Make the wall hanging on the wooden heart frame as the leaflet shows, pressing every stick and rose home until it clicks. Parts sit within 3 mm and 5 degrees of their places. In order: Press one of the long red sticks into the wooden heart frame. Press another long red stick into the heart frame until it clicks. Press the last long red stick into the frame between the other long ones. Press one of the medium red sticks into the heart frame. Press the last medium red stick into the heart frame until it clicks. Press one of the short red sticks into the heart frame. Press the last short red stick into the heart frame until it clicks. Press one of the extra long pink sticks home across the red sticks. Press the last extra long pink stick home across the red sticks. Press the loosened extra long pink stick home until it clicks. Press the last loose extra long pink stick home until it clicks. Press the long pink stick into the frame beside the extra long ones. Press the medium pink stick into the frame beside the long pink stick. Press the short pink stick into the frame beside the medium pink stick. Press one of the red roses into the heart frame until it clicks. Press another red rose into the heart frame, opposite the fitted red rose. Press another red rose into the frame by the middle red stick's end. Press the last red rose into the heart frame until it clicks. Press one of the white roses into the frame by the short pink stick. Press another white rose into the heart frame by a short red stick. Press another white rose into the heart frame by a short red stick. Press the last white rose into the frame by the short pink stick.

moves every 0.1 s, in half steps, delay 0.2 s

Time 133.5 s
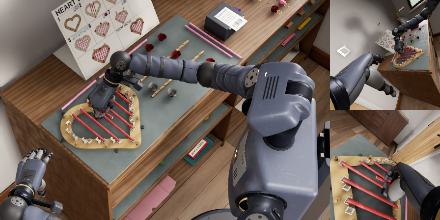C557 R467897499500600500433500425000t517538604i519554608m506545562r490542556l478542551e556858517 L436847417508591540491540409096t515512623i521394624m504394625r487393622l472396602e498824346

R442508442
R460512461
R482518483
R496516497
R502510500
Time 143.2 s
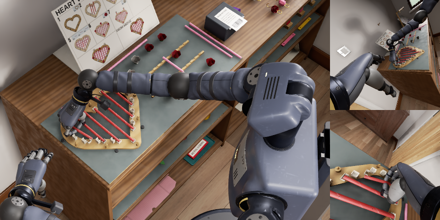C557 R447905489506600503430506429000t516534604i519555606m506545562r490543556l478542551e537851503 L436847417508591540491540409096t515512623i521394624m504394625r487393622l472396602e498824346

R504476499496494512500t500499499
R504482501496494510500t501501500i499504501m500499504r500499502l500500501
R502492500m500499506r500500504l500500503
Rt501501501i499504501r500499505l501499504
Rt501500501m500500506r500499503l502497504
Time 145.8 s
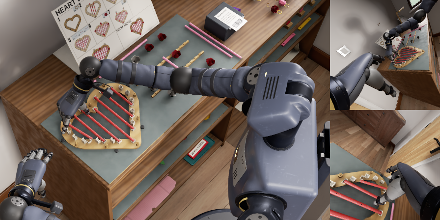C557 R447889489499600500433500426070t516488623i515602625m506544574r490540566l478539560e539850508 L436847417508591540491540409096t515512623i521394624m504394625r487393622l472396602e498824346

Rt500508501i500490501
R500502500t500517502
R502502500498498502500i500488501
R502502500497498504500t500512500i500488500
R502504502497498504500t500510500i500488500
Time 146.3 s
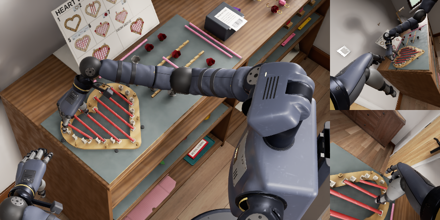C557 R447889489499600500433500426055t515499625i515595625m506544574r490540566l478539560e539850508 L436847417508591540491540409096t515512623i521394624m504394625r487393622l472396602e498824346

R502504502497496504500t500511500i500489500
R502504502497496506500t500511500i500488500
R502504500497496506500t500510500i500488500
R502506500495496505500t500509500i500488500
R504506503495496505500t500509500i500487500
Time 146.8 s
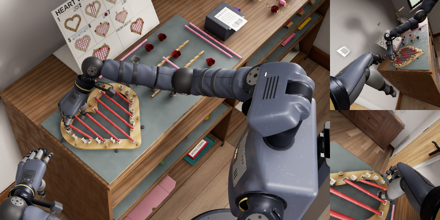C557 R447890489495600497436494424027t515517625i515575626m506544574r490540566l478539560e541852508 L436847417508591540491540409096t515512623i521394624m504394625r487393622l472396602e498824346

R504506503495496505500t500510500i500494500
R502506502497496508500t500510500i500494500
R502506502497496506500t500510498i501488497m500500499r500501499l500500499
R502504500495496505500t500503500i500498500m500500501r500501500
R502504500t500501500
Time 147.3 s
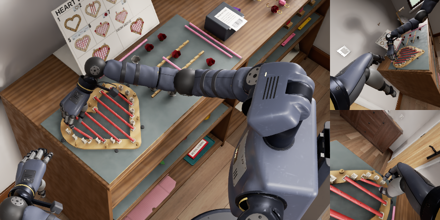C557 R447892490490599493439488422006t515531625i516561625m506544574r490540566l478539560e542853508 L436847417508591540491540409096t515512623i521394624m504394625r487393622l472396602e498824346

R502506500497498504500m500500501l501500500
R502506500
R502508502500498500500
hold
R500502498
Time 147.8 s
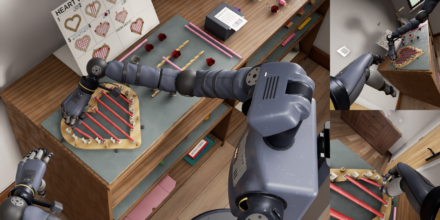C557 R448894490488599491441485421006t515532625i515562626m506544575r490541566l479539559e543854508 L436847417508591540491540409096t515512623i521394624m504394625r487393622l472396602e498824346

R500502498
hold
hold
hold
R500514498502500502500
R500528498502498502500
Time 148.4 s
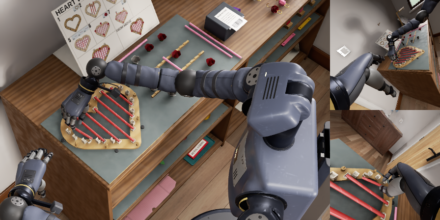C557 R448894490488599491441485421006t515532625i515562626m506544575r490541566l479539559e543854508 L436847417508591540491540409096t515512623i521394624m504394625r487393622l472396602e498824346

R500532498502498502500
R500524498
R500514498
R500504500
hold
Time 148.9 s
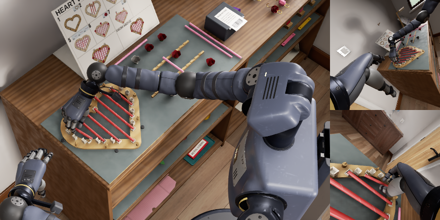C557 R448900489486599492442485420006t515532625i515562626m506544575r490541566l479539559e544856506 L436847417508591540491540409096t515512623i521394624m504394625r487393622l472396602e498824346

hold
Rt500506500i501494500
hold
Rt500506500i501494500
Rt500502500i500496500
Rt501510496i502489496m500500498r500500499l500500499
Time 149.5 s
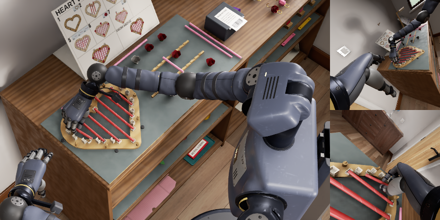C557 R448900490486599492442485420000t515536625i516558626m506544575r490541566l479539559e543856506 L436847417508591540491540409096t515512623i521394624m504394625r487393622l472396602e498824346

Rt502519492i503480491m500500497r500500497l500500497
Rt503526488i505475487m500500497
Rm500500497r500500497
Rm500500497r500500497l501501498
Rm500500497l501501498
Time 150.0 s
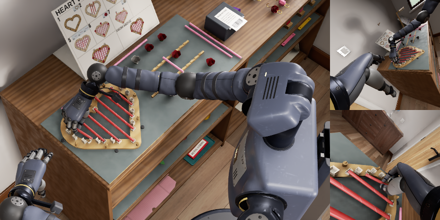C557 R448900490486599492442485420000t515538624i516555625m507544572r490541563l479539557e543856506 L436847417508591540491540409096t515512623i521394624m504394625r487393622l472396602e498824346

R500496500m500500497r500500497l501501498
R500492500500502500500m500500497l500500498
R500488500498508498500m500500497r499500497l500500498
R500488500497516495500
R500490500495518495500m500500497r500501498l500501498
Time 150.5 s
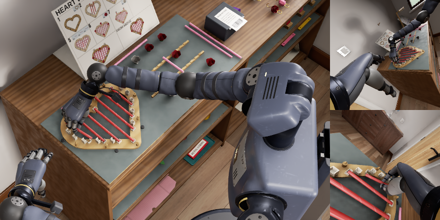C557 R448899490486599492441485421000t515538624i516555625m507544567r491541559l479540554e544856507 L436847417508591540491540409096t515512623i521394624m504394625r487393622l472396602e498824346

R498490500495518495500
R498492500497514495500
R498496500498510498500t503524490m500501498r499501499l500501499
R498498500498506500500
hold
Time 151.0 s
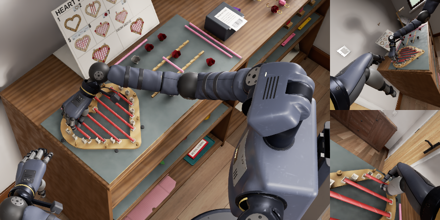C557 R447897489489599490430485431000t515538624i516556625m507544564r491541557l479541551e546857507 L436847417508591540491540409096t515512623i521394624m504394625r487393622l472396602e498824346

hold
hold
R502506500493502503500
R504512501487502508500
R504514501489500506500
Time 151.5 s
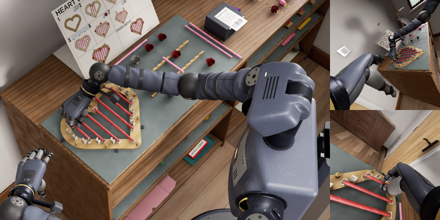C557 R447897489489599489428484432000t515538624i516555625m507545562r490542556l478542551e546858507 L436847417508591540491540409096t515512623i521394624m504394625r487393622l472396602e498824346

R500510500495500503500
R498510500
R500510500
R500508500
R500506500
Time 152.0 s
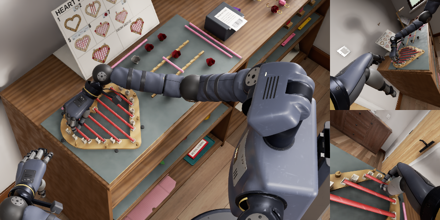C557 R447900489485597483428477434000t515538624i516555625m507545562r490542556l478542551e548859506 L436847417508591540491540409096t515512623i521394624m504394625r487393622l472396602e498824346

hold
hold
Rt503519493i504482492r500501500
Rt501507498i501494498
Rt499499500i497501500r500499500
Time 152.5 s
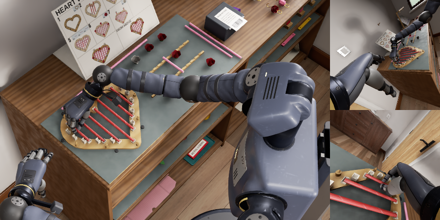C557 R447901489485597483428477434000t516538624i519555625m507545562r490542556l478542551e547859506 L436847417508591540491540409096t515512623i521394624m504394625r487393622l472396602e498824346

R502500498t497498500i492502500r500499500
Rt499496500i497502500
Rt500496500i499503499
Ri499503499
hold
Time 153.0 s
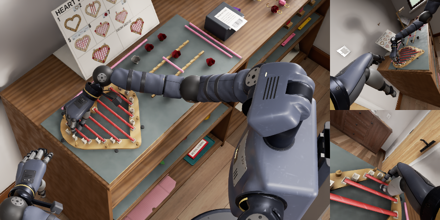C557 R447901489485597483428477434002t515534624i516558626m507545562r490542556l478542551e548859506 L436847417508591540491540409096t515512623i521394624m504394625r487393622l472396602e498824346

Rm500500502r500499502l500499501
R500498500m500499507r500499506l501498505
Rm500499505r500499505l500499504
R500498500m500499507l500499503
R500496500502500498500m499500505r500500502l501498503
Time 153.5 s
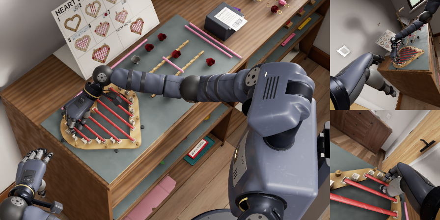C557 R447901489485597483428477434005t515532624i516561625m507544567r490540561l479540555e548859506 L436847417508591540491540409096t515512623i521394624m504394625r487393622l472396602e498824346

R498492498509496491500m499500505r500500502l501498503
R497486495519492485500r500500502
R497484493523490481500m500500502r500500502l500500502
R499486496523490483500r500500502
R498492498514494488500r500500502
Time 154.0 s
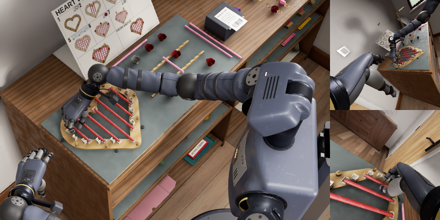C557 R447899489495600494430492429005t515532624i516561625m506544573r490540564l479538558e543855506 L436847417508591540491540409096t515512623i521394624m504394625r487393622l472396602e498824346

R500496500l500501501
hold
hold
Rt500504500i500498500
Rt500505500i500497500
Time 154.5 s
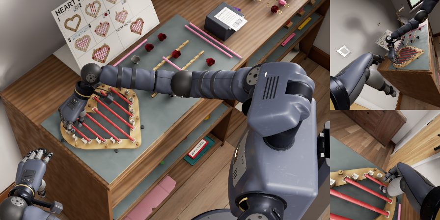C557 R447898489500600500432500427005t515532624i516561625m506543574r490540566l478539560e540852506 L436847417508591540491540409096t515512623i521394624m504394625r487393622l472396602e498824346

hold
Rt500504500i500497500
Rt500504500i500497500
Rt500504500i500496500
Rt500504500i500496500
